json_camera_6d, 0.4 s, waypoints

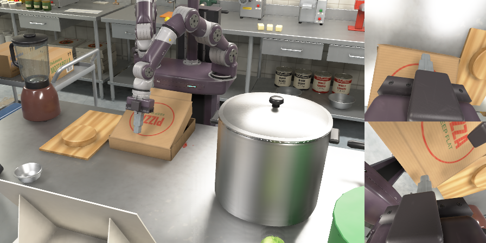R -136 -158 1706, 6 89 46, -64 39 -66, 0. L -170 31 1532, -13 97 19, -94 -18 30, 0. Base. Camera 1681, 1 -89 -45
{"right": {"position": [-0.136, -0.158, 1.706], "rotation": [0.765, 0.250, -0.594, -0.641, 0.386, -0.663], "gripper": 0.000}, "left": {"position": [-0.170, 0.031, 1.532], "rotation": [-0.330, 0.139, -0.934, -0.936, -0.179, 0.304], "gripper": 0.000}, "base": [0.000, 0.000, 0.000]}

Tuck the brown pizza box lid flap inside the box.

{"right": {"position": [-0.105, -0.160, 1.720], "rotation": [0.929, 0.175, -0.327, -0.369, 0.368, -0.853], "gripper": 0.000}, "left": {"position": [-0.177, 0.065, 1.541], "rotation": [-0.336, 0.121, -0.934, -0.934, -0.171, 0.313], "gripper": 0.000}, "base": [0.000, 0.000, 0.000]}
